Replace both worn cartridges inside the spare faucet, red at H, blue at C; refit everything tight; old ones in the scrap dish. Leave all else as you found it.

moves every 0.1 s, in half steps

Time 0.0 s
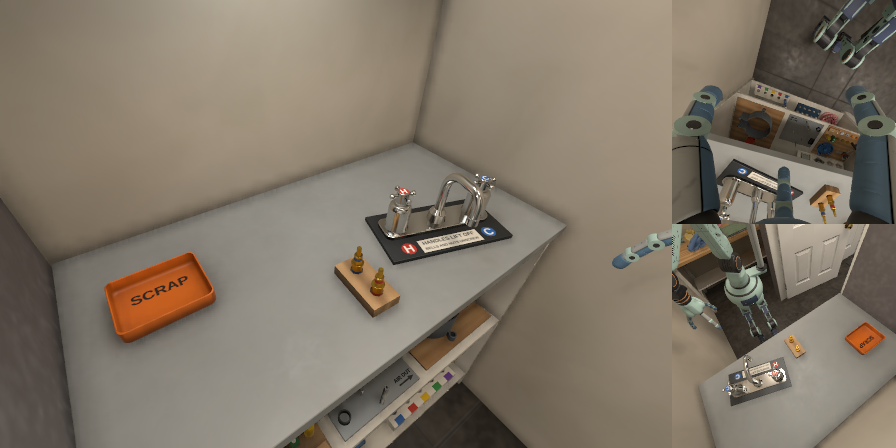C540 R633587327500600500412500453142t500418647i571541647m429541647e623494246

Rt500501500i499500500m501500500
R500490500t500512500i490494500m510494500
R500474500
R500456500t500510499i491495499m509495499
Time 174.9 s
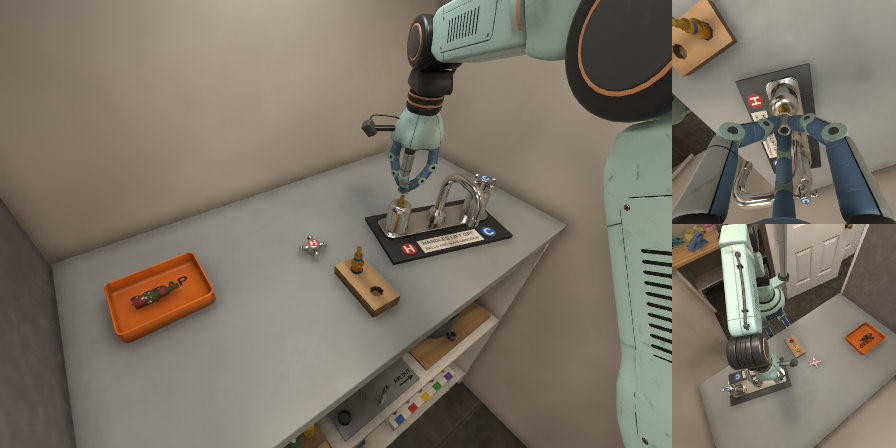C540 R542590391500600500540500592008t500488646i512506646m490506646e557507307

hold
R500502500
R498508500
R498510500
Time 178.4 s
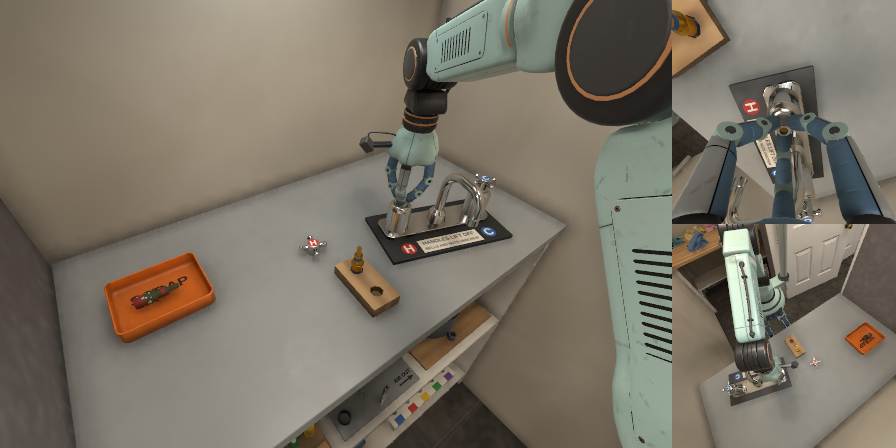C540 R542598390500600500539500592012t500485646i513507646m489506647e556508309

R500482500500502500500m497502499
R498464500t500499500i501500500m500500499
R487458495t500488500i511506500m488507500
R471462490t500481501i516510501m482511501
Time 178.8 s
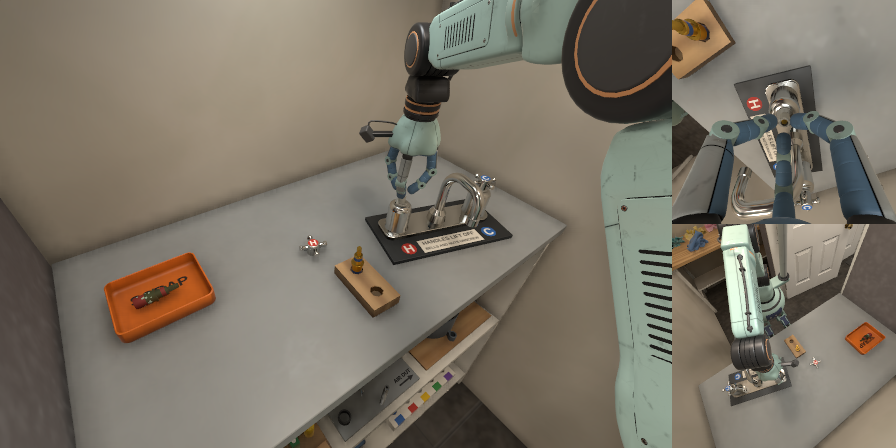C540 R541593390500600500540500592017t500483646i515508646m487507646e556507307

R443478482m483510501
R418492472
R405506467t500497500i504503500
R401518467
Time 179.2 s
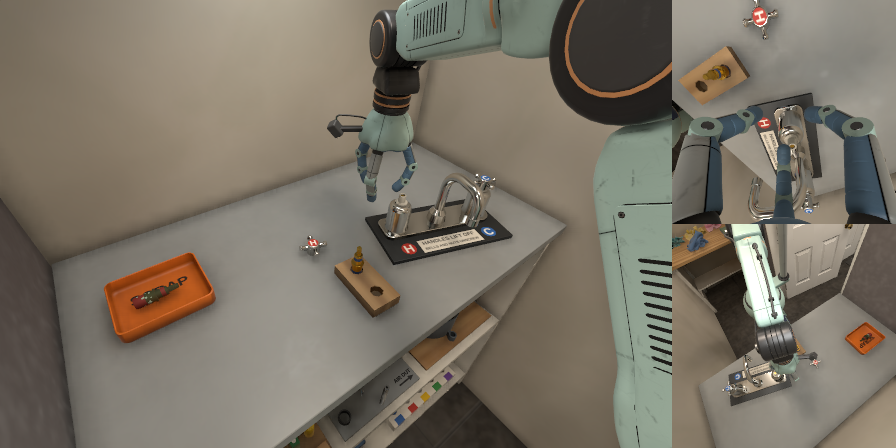C540 R524589385500600500540500592056t500464647i531518647m469518647e551506304

R400528469
R404536469t500499500
R411544469
R424550474
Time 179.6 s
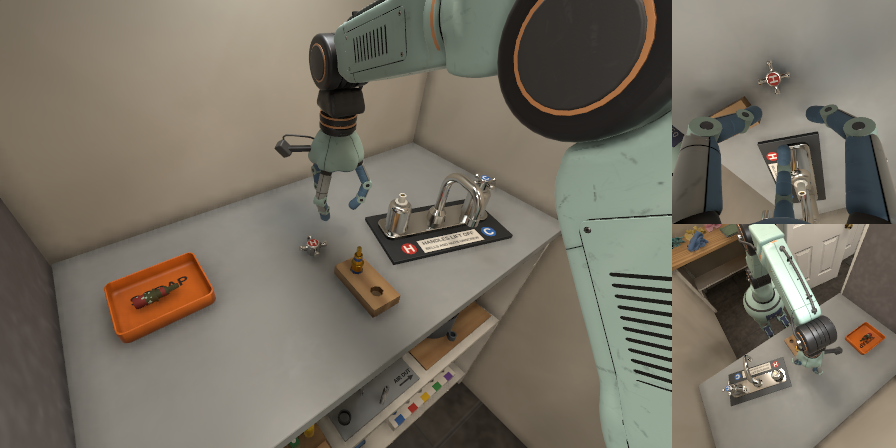C540 R503597378501600500540500592057t500463647i532519647m468518647e543509305

R450544483
R479534493
R494522499
R500512500
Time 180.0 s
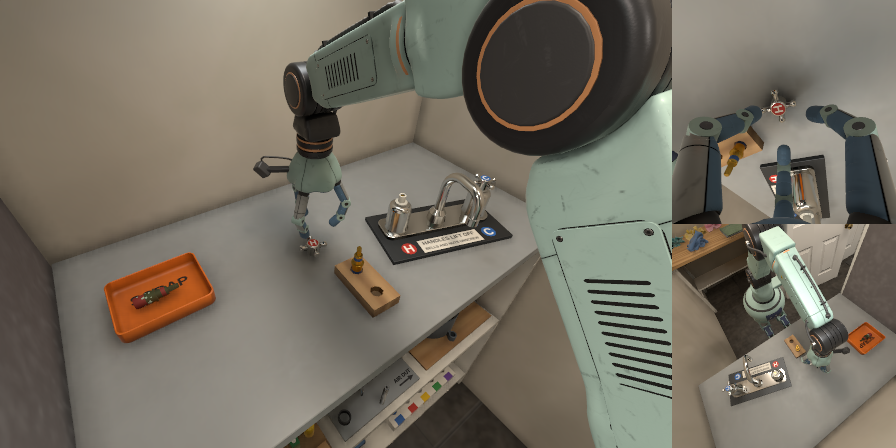C540 R497605375500600500540500592058t500463647i532519647m468518647e540512306

hold
hold
hold
hold
R502520500500504500500
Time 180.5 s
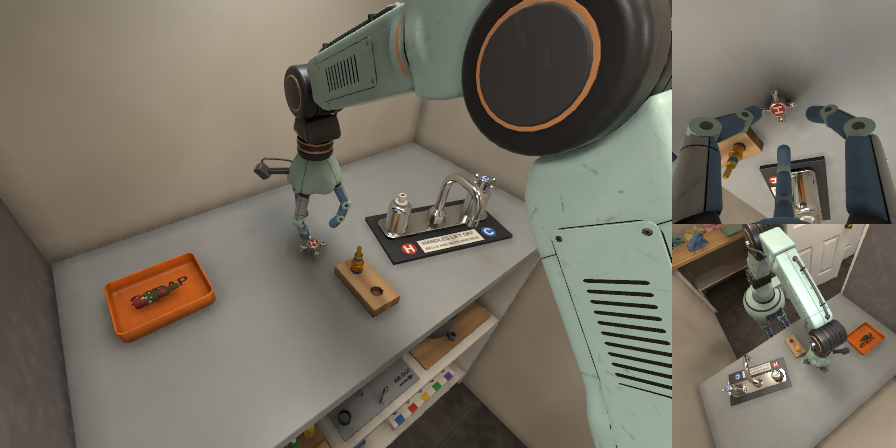C540 R497605375500600500540500592058t500463647i532519647m468518647e540512306

R504540499500508500500
R504550499500508500500
R502548500
R502538500500502500500
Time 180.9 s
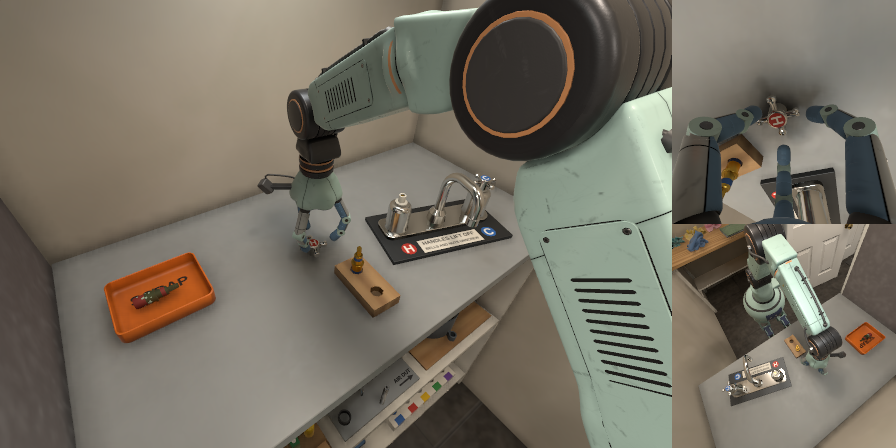C540 R497615375500600500544500590058t500463647i532519647m468518647e539514308

R500522500t500506500i496497500m504498500
R500510500
R500504500t500506500i496497500m504498500
R500502500t500506500i495498500m504498500
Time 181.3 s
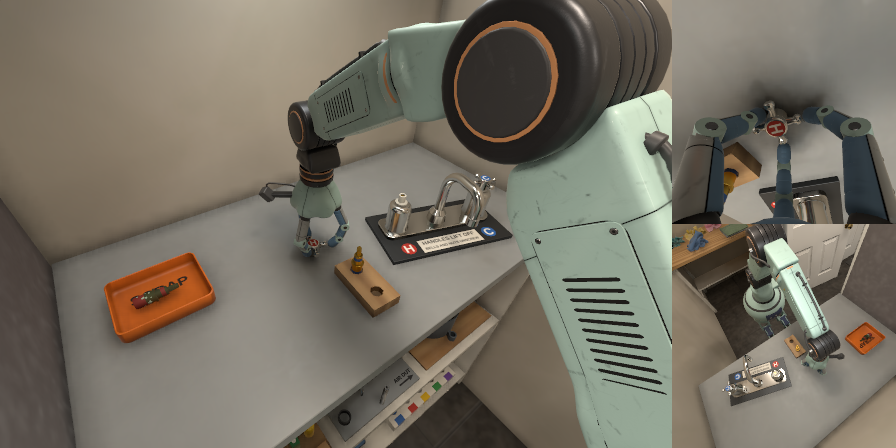C540 R497618375500600500545500589048t500469647i528516647m472516647e538515309

Rt500506500i495498500m504498500
Rt500506500i495498500m504498500
Rt500503499i497498499m503498499
Rt500508496i491494496m510494496
Rt500513494i485490493m516490493
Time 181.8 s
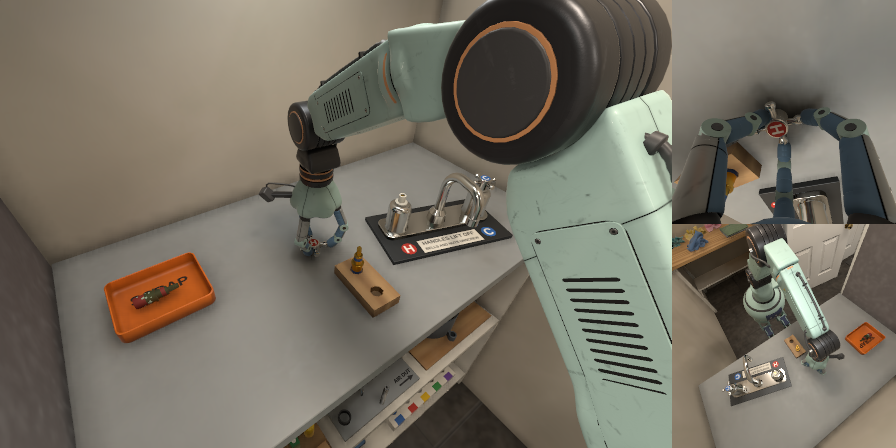C540 R497618375500600500545500589042t500473647i525515647m474515647e538515309

Rt500514494i483490492m517490492
Ri484490493m516490493
Rt500513495
hold
R500496500
R502478500
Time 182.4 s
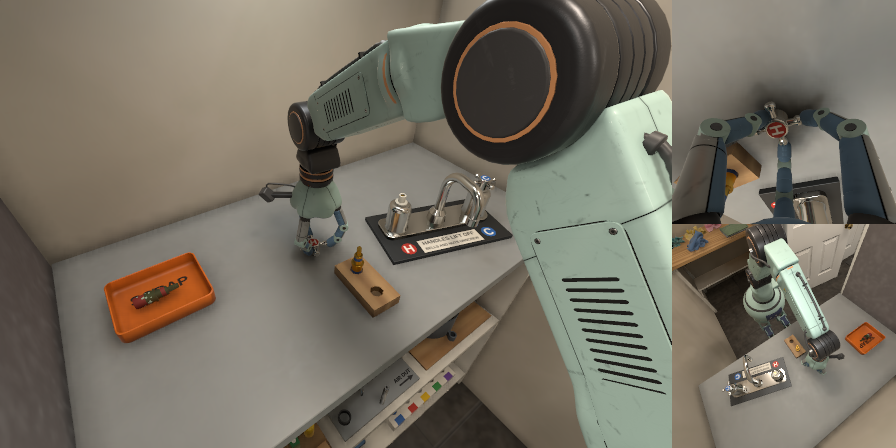C540 R497618375500600500545500589040t500473646i524515646m475515646e538515309

R506456501
R527434510500498500500
R549422519
R568426525500498500500
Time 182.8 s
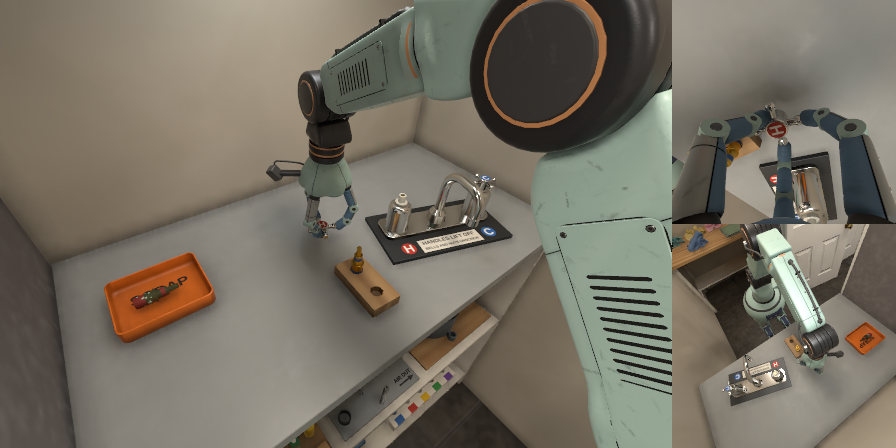C540 R503605377500600500544500590040t500473646i524515646m475515646e542511306

R579432531
R587440535500498498500
R589446535500496498500
R593454536
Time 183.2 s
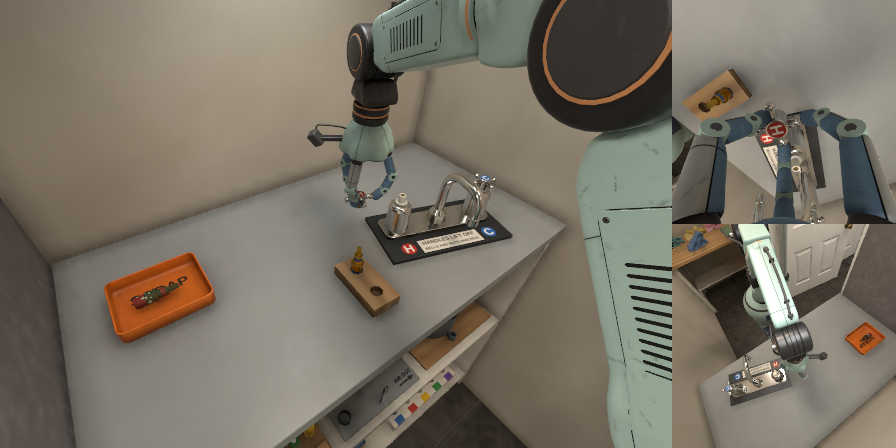C540 R521591385500600500542500591040t500473646i524515646m475515646e550507305

R594462536498498500500
R585476532500496500500
R574492528
R547508518500498498500
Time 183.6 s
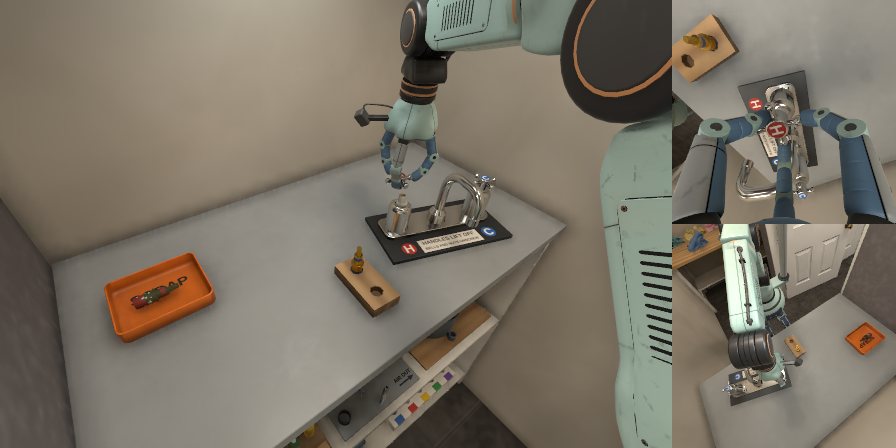C540 R540586392499600500540500592040t500473646i524515646m475515646e556507308

R521518508i485489493
R503516503
R500510500
hold
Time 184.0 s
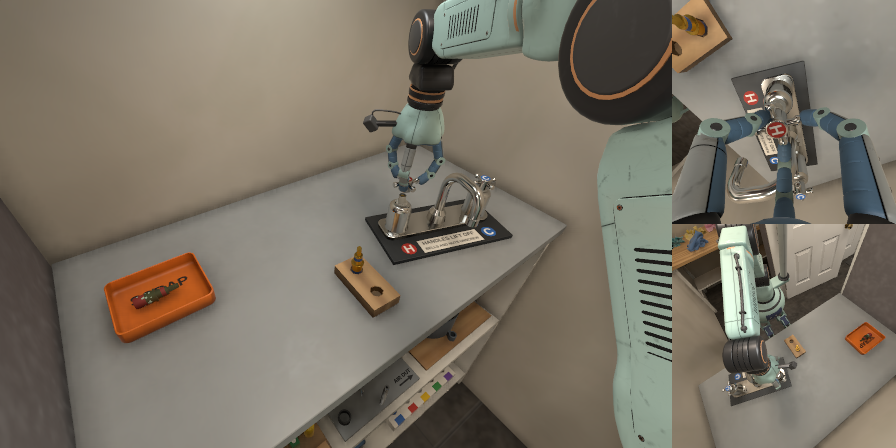C540 R543589393500600500540500592040t500473646i524514646m475515646e557508309

hold
hold
R498502500
R498506500
R498510500
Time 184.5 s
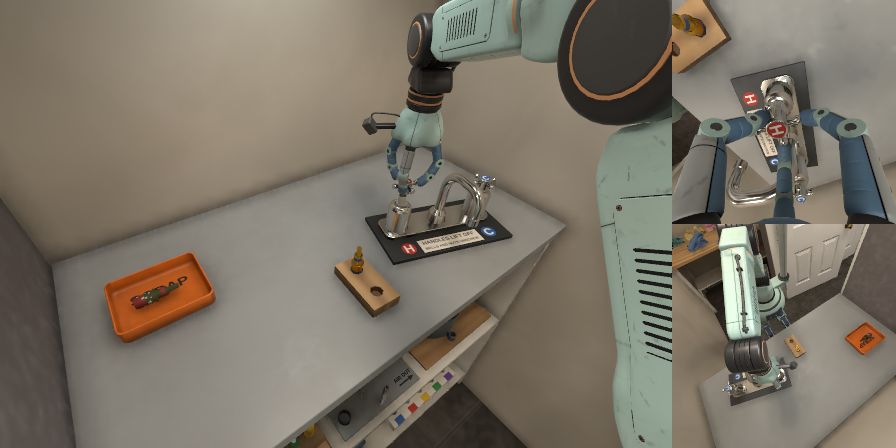C540 R542590393500600500540500592040t500473646i524514646m475515646e557508309

R498510498
R498510498
R498510500m515489493
R500510500
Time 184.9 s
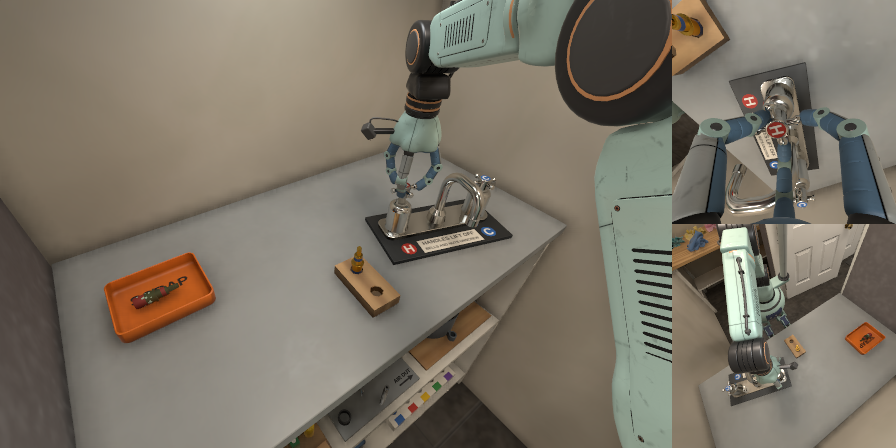C540 R542593393500600500540500592040t500473646i524514646m475515646e557508309

R500510500
R500512500
R500514500
R500516500
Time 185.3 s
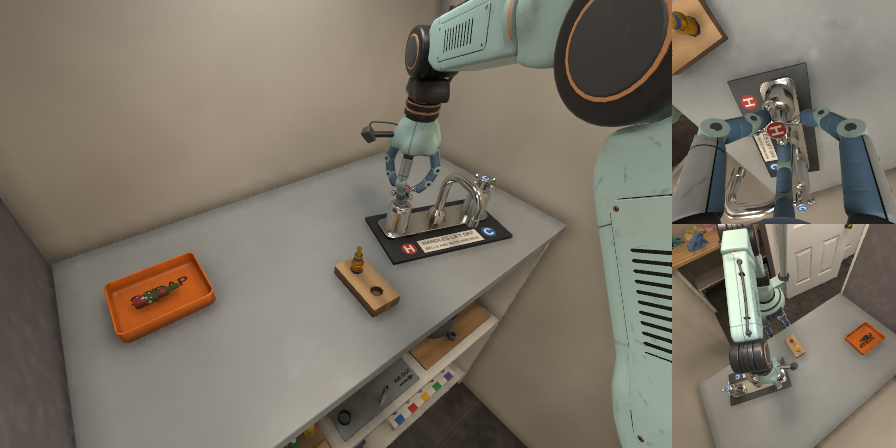C540 R542594393500600500540500592040t500473646i524514646m475515646e557509310

R500516500
R500496500
hold
hold
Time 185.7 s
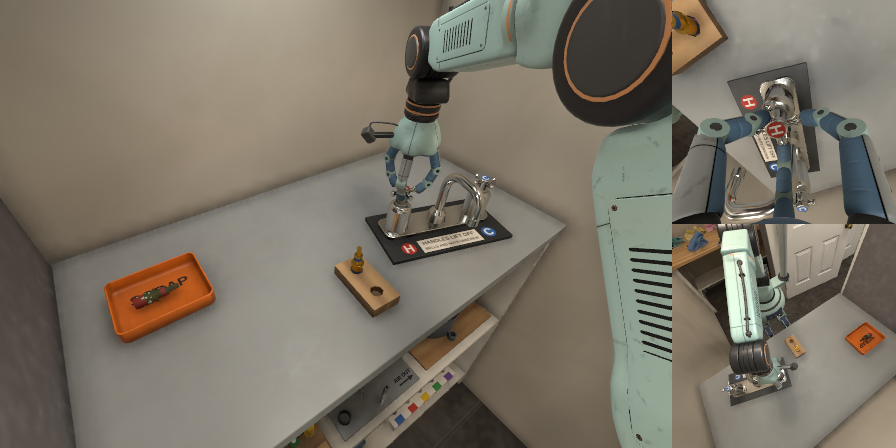C540 R542594393500600500540500592040t500473646i524514646m475514646e557509310

R498498500
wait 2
R498498500500500502500t500507498i492495497m507495497
Rt500501500i499500500m501500500
R500498500t500498500i502501500m498501500
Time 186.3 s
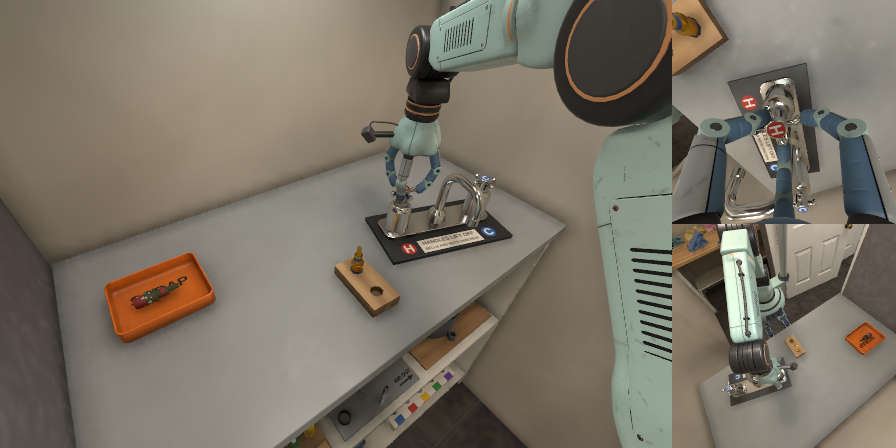C540 R542594393500600500540500592042t500472647i525515646m474515646e557509310

R500496500t500496500i504502500m497502500
R500484500t500493500i506502500m495503500
R500474500t500505500i497498501m499501501
R500476498t500506500i497498501m499500501
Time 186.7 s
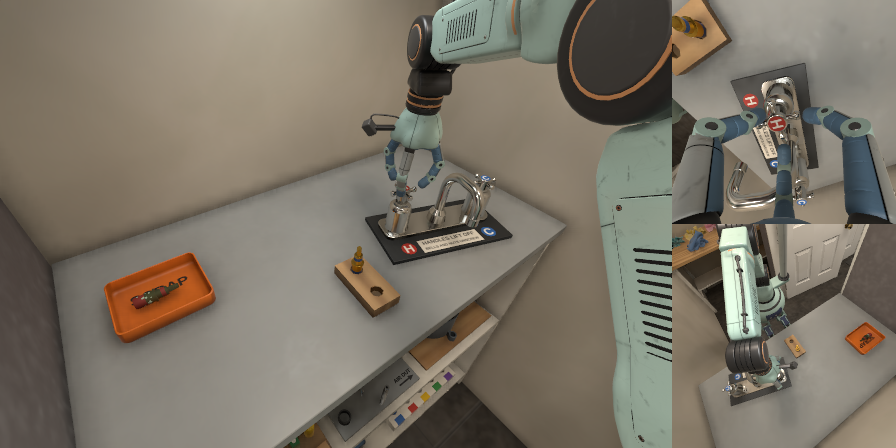C540 R542590393500600500540500592048t500470647i527516647m470517647e557508309

R500484500i496498500m499500500
R500490500t500506500i495497500m499500500
R500494498t500506500i495497500
R498494498t500506500i495497500
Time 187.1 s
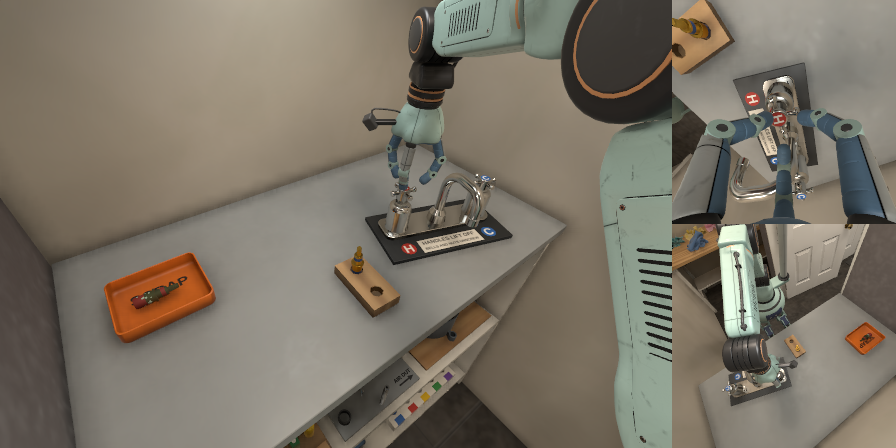C540 R542588392500600500540500592038t500478647i522513647m470517647e557508308

R499494496t500506500i495497500
R499494496t500506500i495497500
R499496496t500506500i495497500
R497500493t500506500i494497500
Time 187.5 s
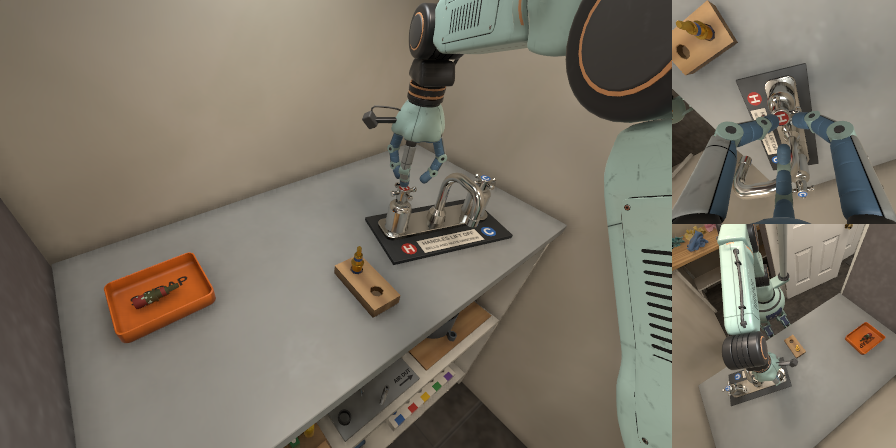C540 R542587391500600500540500592029t500486647i516509647m470517647e557507307

R497504493t500506500i494497500
R498506498i494497500
R500506500t500501499i496498499m501500500
Rt500506497i493496496m508495498
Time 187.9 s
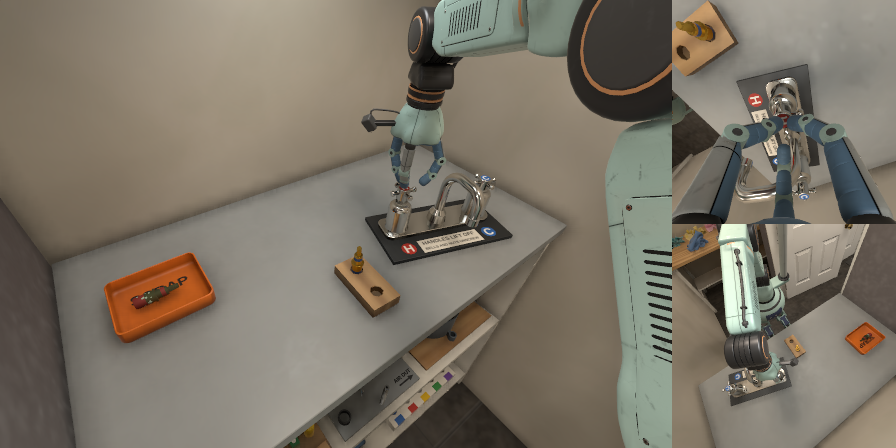C540 R541588391500600500540500592021t500490646i510506647m470517647e557507307

Rt500501500i498498500m504498500
Rt500499501m504498500
Ri500500501m503498501
R500502498m504498500
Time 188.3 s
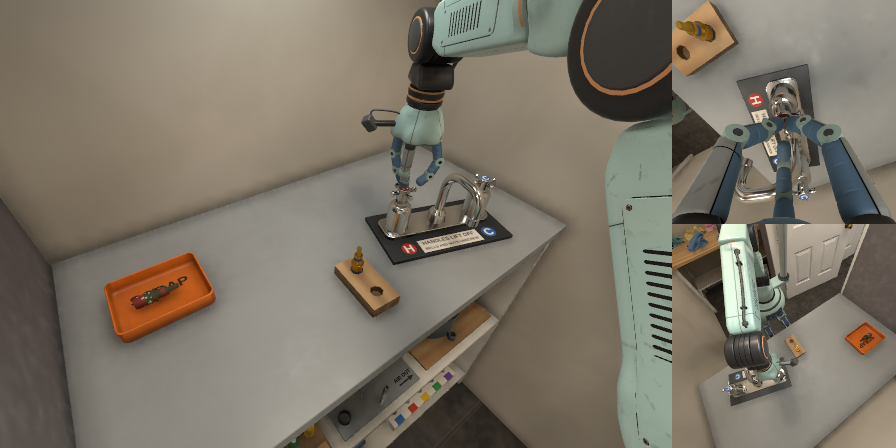C540 R541588391500600500540500592015t500491647i508505647m476514647e557507307

R500506498m504498500
R500508500m504497500
R500510502m504498500
R498512502m504498500
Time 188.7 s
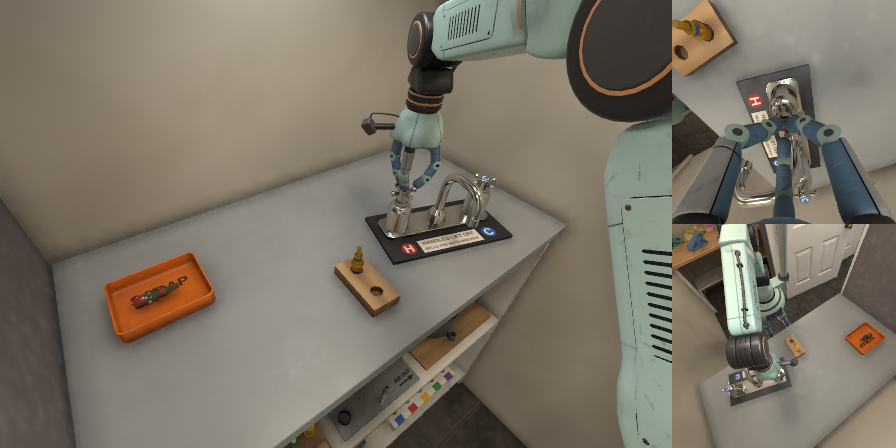C540 R541589391500600500540500592011t500491647i508505646m480511647e557507307

R500514500m504498500
R500518500m504497500
R500520500m504497500
R500522502m504497500
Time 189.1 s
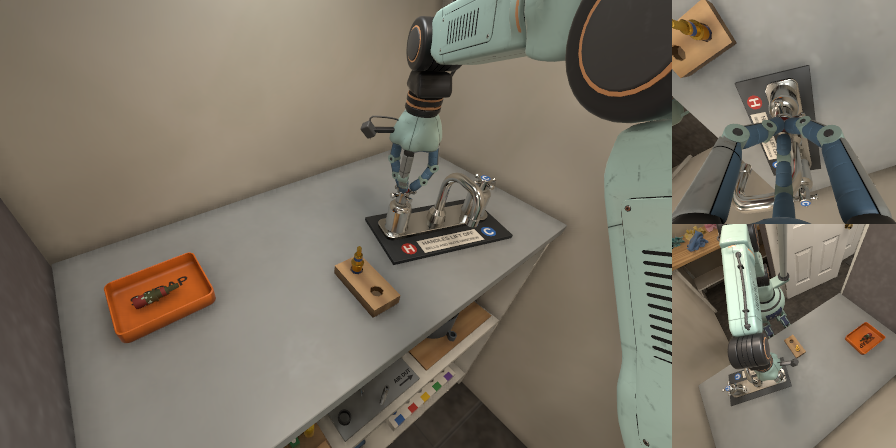C540 R541591390499600500540500592007t500492646i507505646m485508647e557507307

R500522502m505498500
R500522500m505498500
R500524500m505498500
R502530500t500501499i498497498m504497497
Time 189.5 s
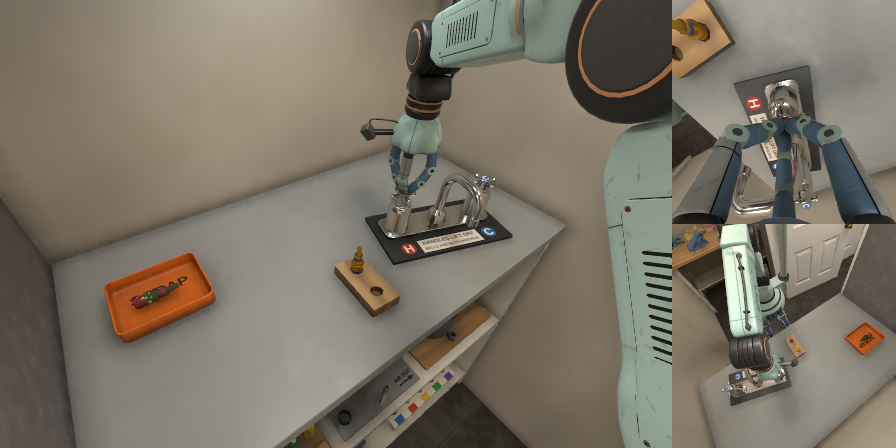C540 R541592390499600501540500592004t500492645i507505646m488507647e557507308

R502534502t500506497i492494495m511494493
R500538502t500510495i486491491m516490490
R499500504
R497500503
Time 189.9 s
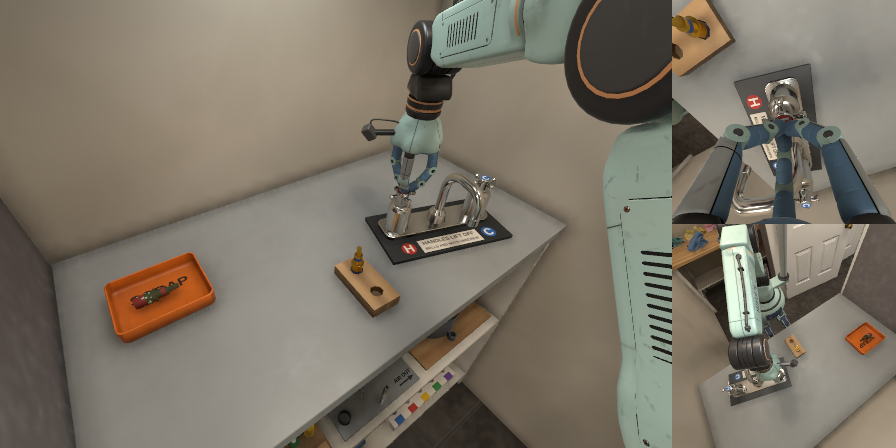C540 R542592390500600500540500592000t500495644i504505644m491506645e557507308

hold
hold
hold
hold
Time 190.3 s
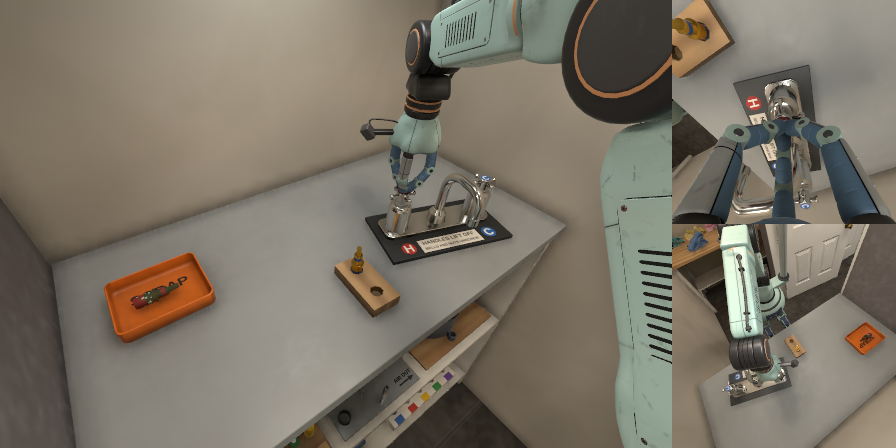C540 R541592391500600500540500592000t500494644i504505644m492504644e557507308

R502482498
R506460499m511494493
R529442510t500499499i497496497m503499497
R553438520500502500500t500482502i514506501m488508501
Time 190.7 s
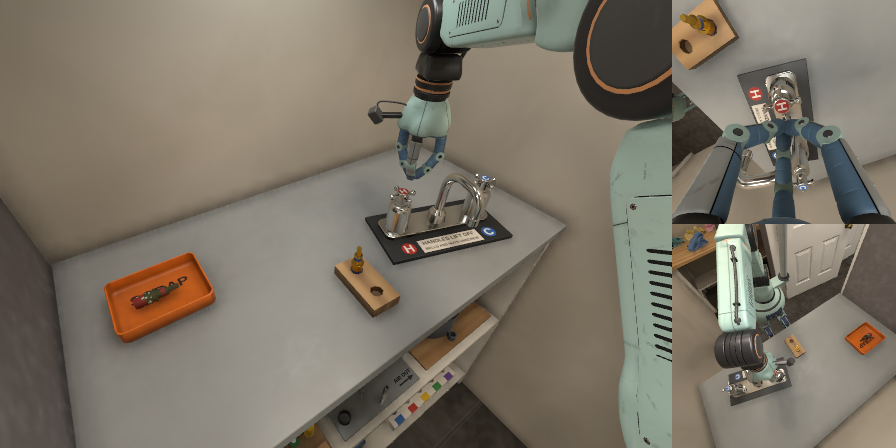C540 R544585391500600500540500592000t500494645i505504644m492504644e558506307

R576450528t500471502i526513502m477514502
R589466535t500473502i526514503m477514503
R596480539498502498500t500485500
R600488538
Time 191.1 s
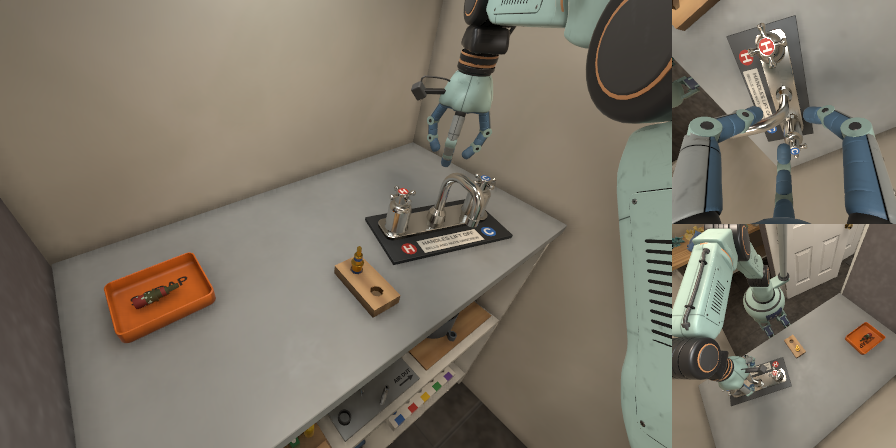C540 R565576400500600499541501591055t500464647i531517647m469518647e564509312

R602498538500502500500i503502500
R598508537
R591520536
R577530531500502498500
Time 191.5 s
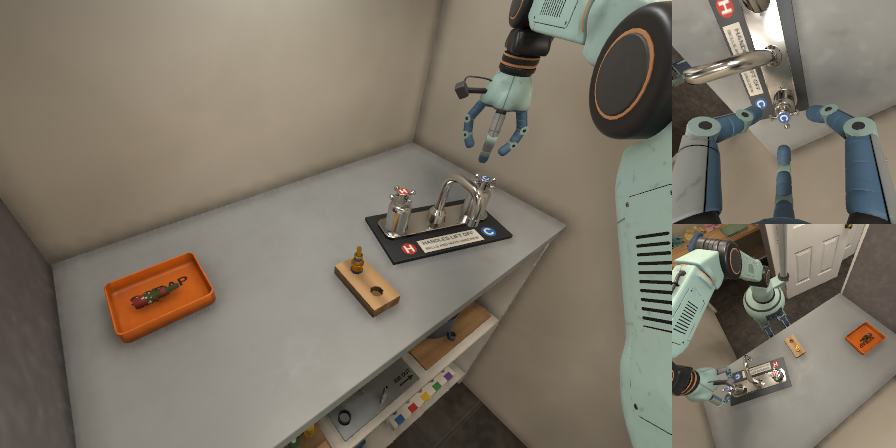C540 R586578408499600499542501591058t500463646i532519647m468518647e573516321

R549532519
R521526508
R505518503
R500510500
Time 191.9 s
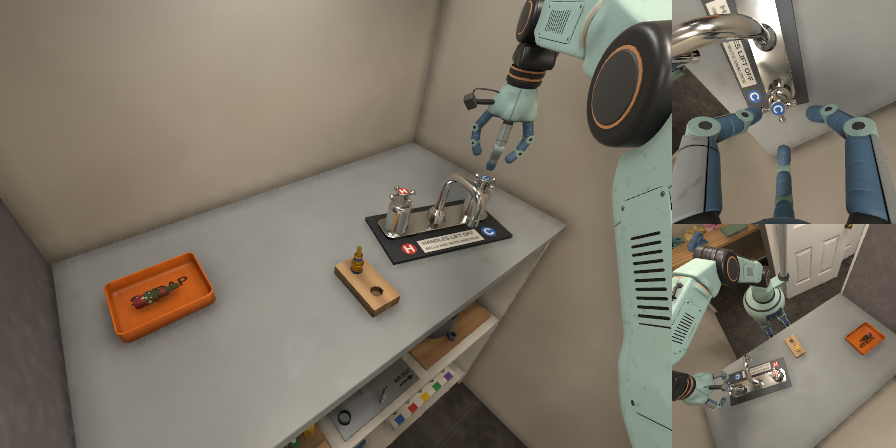C540 R590584409500600499543501590058t500463646i532519647m468518647e577520324

hold
R500502500
hold
R500500500
hold
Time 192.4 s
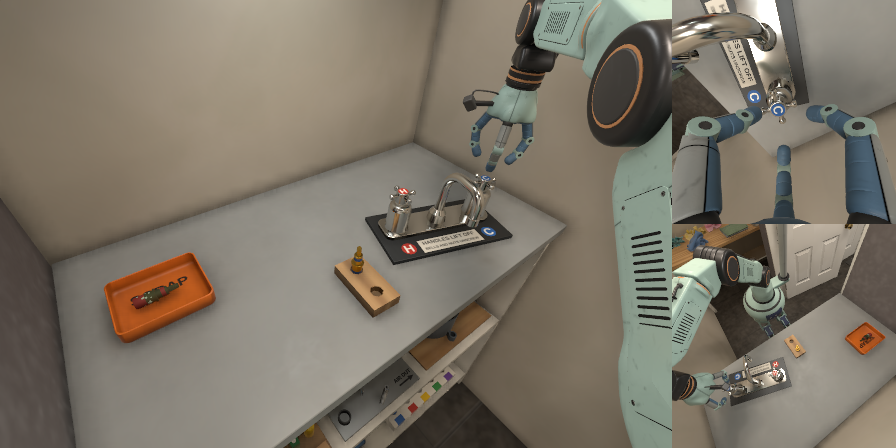C540 R590584409500600499543501590058t500463646i532519647m468518647e576520324

hold
R500520500502502500500
R502538498502504500500
R500546498
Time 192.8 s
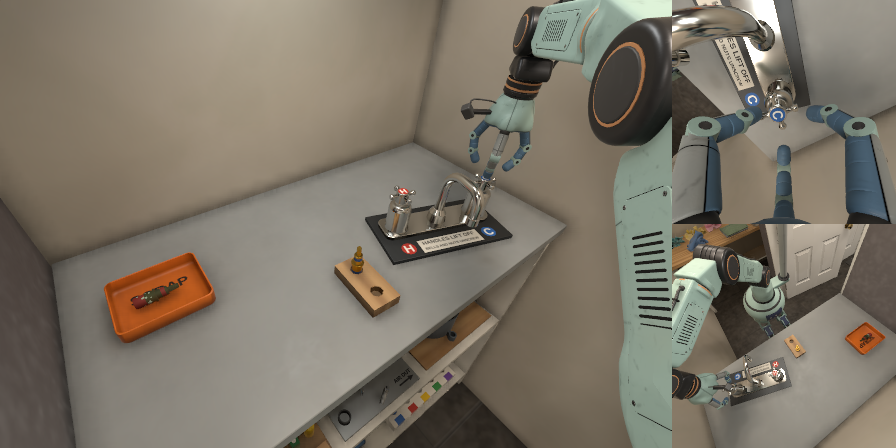C540 R591589409500600500544500590058t500463646i532519647m468518647e576519323

R500546500
R500536500
R500520500t500504500i495497500m505497500
R500510500
